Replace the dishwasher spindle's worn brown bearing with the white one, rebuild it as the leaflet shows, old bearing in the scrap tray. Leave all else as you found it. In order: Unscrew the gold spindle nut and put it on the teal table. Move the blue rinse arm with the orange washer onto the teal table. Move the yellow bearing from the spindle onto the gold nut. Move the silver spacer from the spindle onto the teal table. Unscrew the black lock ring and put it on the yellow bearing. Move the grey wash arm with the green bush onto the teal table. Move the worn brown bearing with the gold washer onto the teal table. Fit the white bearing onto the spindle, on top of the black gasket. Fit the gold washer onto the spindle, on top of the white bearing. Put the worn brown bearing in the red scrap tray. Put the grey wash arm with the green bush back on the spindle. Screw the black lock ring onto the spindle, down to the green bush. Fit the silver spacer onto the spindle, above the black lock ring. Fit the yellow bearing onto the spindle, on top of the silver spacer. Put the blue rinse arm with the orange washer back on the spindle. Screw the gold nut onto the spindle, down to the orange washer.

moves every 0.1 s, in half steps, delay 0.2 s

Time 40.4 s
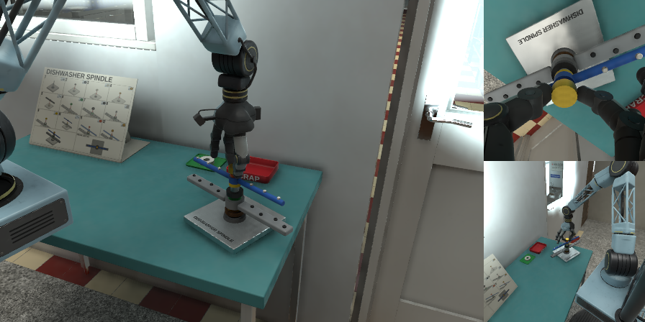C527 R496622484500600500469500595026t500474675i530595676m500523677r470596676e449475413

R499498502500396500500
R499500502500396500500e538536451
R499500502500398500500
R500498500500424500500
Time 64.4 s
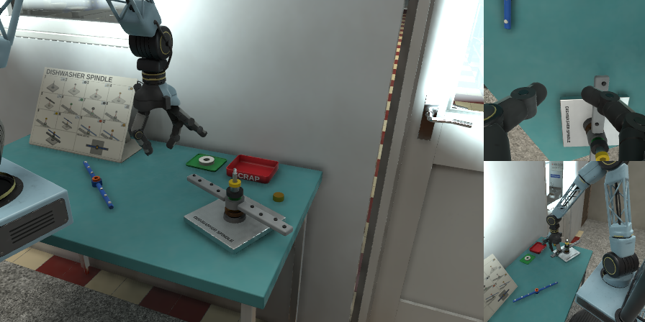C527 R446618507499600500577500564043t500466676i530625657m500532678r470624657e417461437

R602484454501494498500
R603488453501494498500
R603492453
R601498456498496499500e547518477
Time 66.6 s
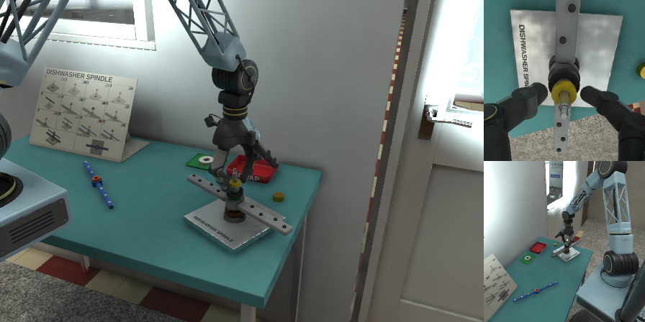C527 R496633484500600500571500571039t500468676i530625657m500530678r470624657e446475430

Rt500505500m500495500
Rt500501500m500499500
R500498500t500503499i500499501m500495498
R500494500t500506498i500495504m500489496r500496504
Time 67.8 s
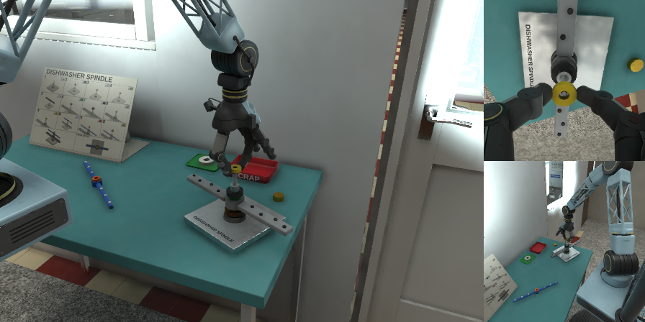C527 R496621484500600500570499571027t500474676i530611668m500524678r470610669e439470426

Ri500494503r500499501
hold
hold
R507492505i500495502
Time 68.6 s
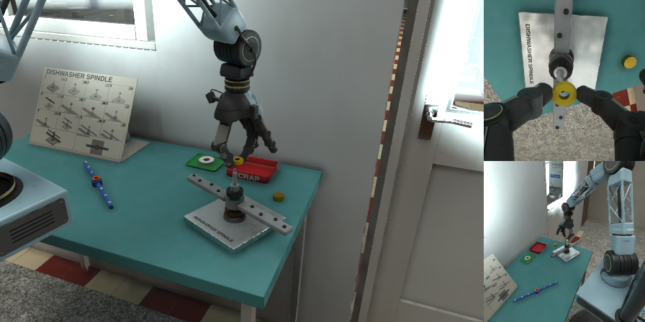C527 R498616486500600500571500571027t500474676i530597675m500524678r470607671e437469425

R565516562
R566536565
R565550562e571562541
R560562558e570566541
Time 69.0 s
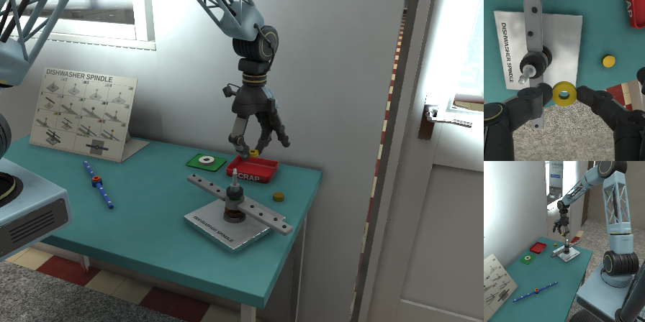C527 R507616495499600500571500571027t500474676i530595676m500524678r470603673e445474430

R555570554e564568543
R549574547
R544572540
R534564532
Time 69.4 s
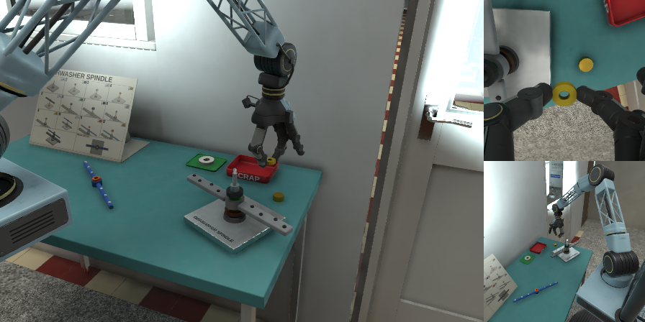C527 R521629509499600500571501571027t500474676i530595676m500524678r470603674e459488439

R524554525
R515538515
R509524508
hold
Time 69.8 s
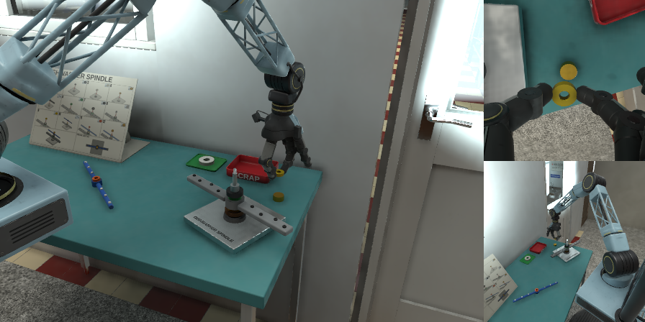C527 R528642515499600500571501571027t500474676i530595676m500524678r470603674e468499446

R502502501
hold
hold
R500508500
R499520502
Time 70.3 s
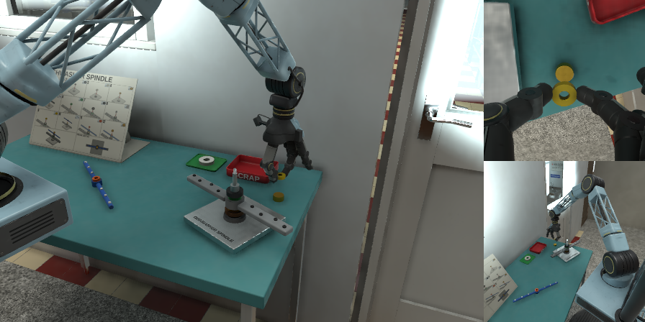C527 R528644516500600500571500571027t500474676i530595676m500524678r470603674e470502448

R499538502
R501550503
R499554502
R499548502e518530510
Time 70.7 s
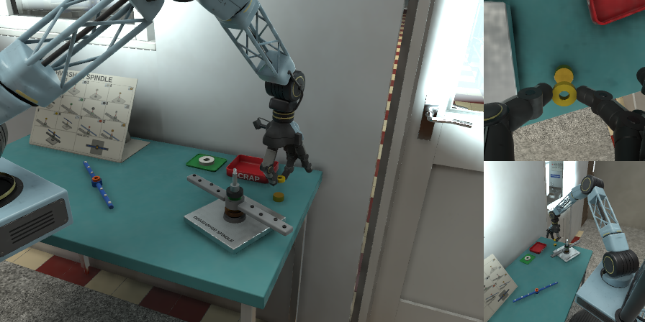C527 R528648516500600500571500571027t500474676i530595676m500524678r470603674e471504449

R497536501e513522506
R500522500e509514504
R500510500
hold
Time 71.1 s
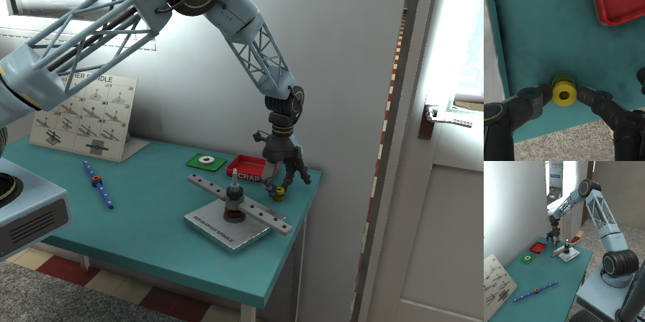C527 R528658516500600500571500571027t500474676i530595676m500524678r470603674e474510451

hold
hold
Rt500507498m500489497r500504498
Rt500502499m500496499r500501499
Rt500499500m500501500r500499500
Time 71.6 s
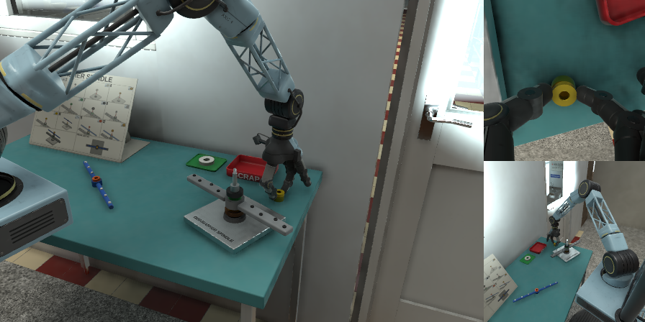C527 R529659516500600500571500571027t500474676i530595676m500524678r470603674e475510451

Rr500499501
R500500500501500498500t500499500m500501500
R500498500t500499500
R498488499t500497500i500504498m500503500r500502499
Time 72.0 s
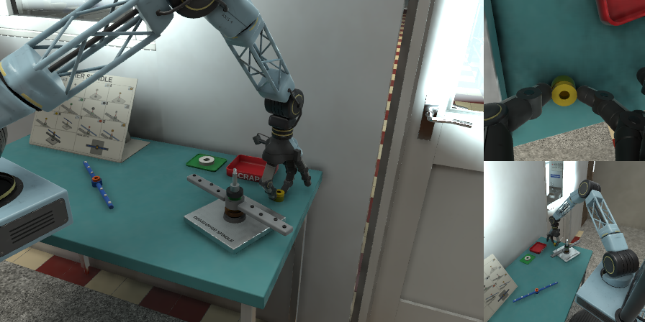C527 R528659516500600500571500571030t500473676i530595676m500525678r470603673e475510451

R498472499t500494500i500512494m500505500r500508494
R497448497t500495500i500520489r500514490
R494424493501500498500t500497500i500520488r500511492
R484408482i500516489
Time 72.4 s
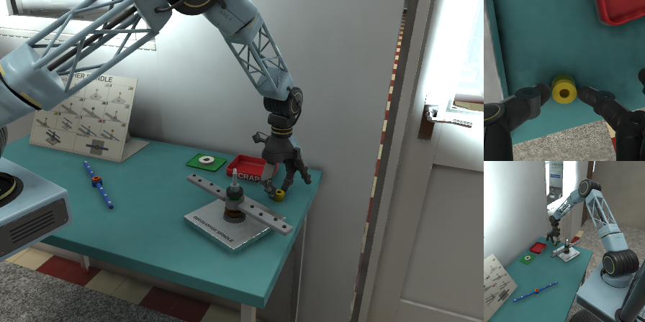C527 R528658516501600501571499571033t500471676i530597675m500527678r470605672e473508451

R470400470i500510492r500512490
R457404458502500501500i500506494e447424447
R451408451i500504496e442424443
R446416444i500504496r500505496e437426445
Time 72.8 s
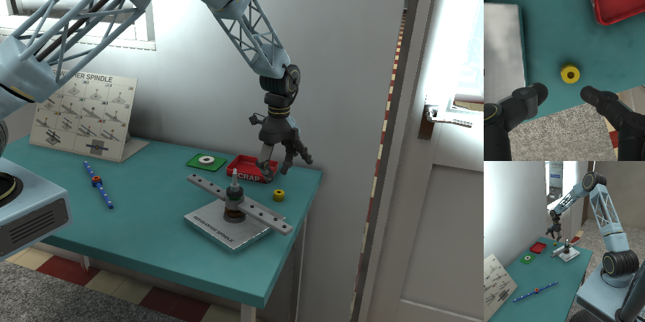C527 R525639513502600501571497571040t500467676i530620661m500531678r470616665e465496445

R438422441r500505496e431428449
R433434437r500505496e426432449
R431444432e424438450
R433460432500500500500e427448456
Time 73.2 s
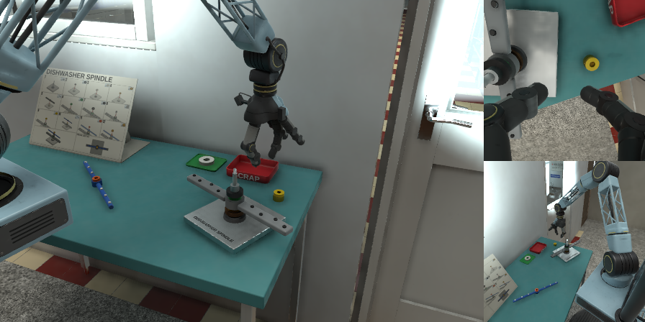C527 R516624504503600503570496571041t500467676i530620661m500531678r470621660e452480434

R437478438
R451504453
R467528466
R482554481
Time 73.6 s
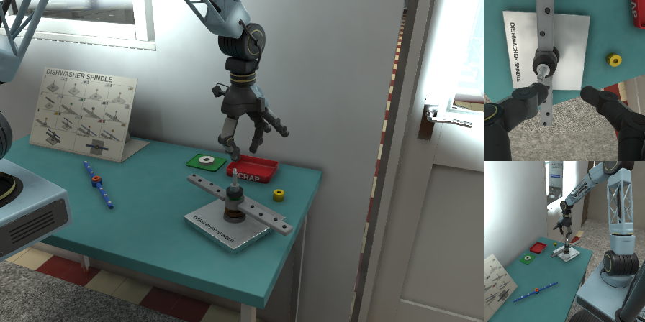C527 R501613489504600503570495571041t500467676i530621660m500531678r470625657e436468425

R493572491
R496578498500500500500
R499570502
R498550499
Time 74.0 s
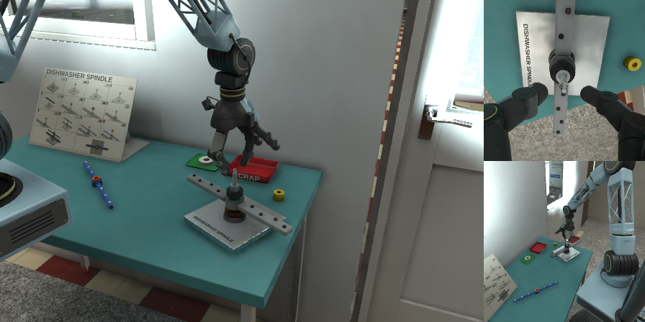C527 R496620484503600503570496571041t500467676i530621660m500531678r470625657e438469425

R498532499501500498500
R500516500
hold
hold
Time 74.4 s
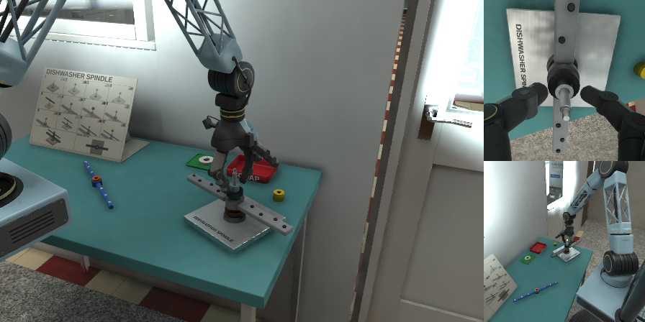C527 R496634484503600503570496571041t500467676i530621660m500531678r470625657e445474429

hold
hold
Rt500503500i500504496m500496500
Rt500505500m500494500
hold
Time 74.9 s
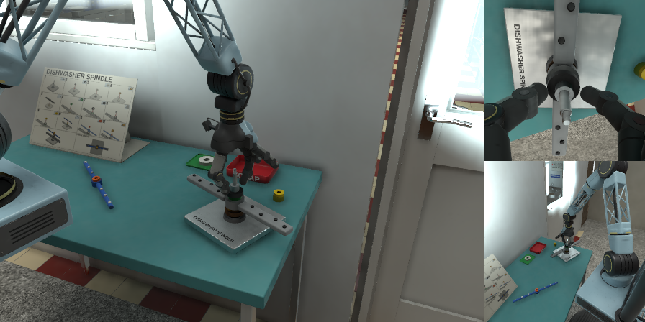C527 R496635484504600503570495571040t500467676i530621660m500531678r470625657e445474430

Rt500505500i500504496m500494500
Rt500505500m500494500
Rt500505500m500494500
Rt500505500m500494500
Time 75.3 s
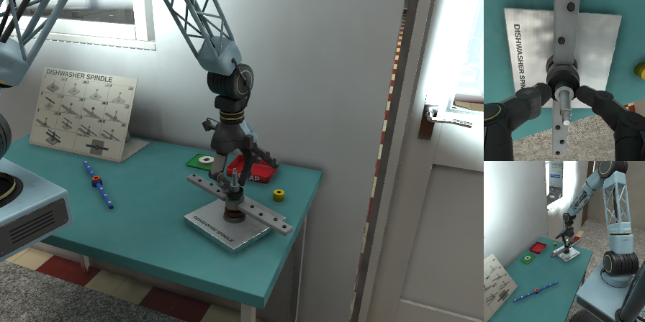C527 R496635484504600503570495571030t500472676i530620661m500525678r470625657e445474430

Rt500505500m500499500
Rt500501500m500496499r500499501
Rt500505498i500503498m500490496r500495504
Rt500508497i500498501m500483494r500493506
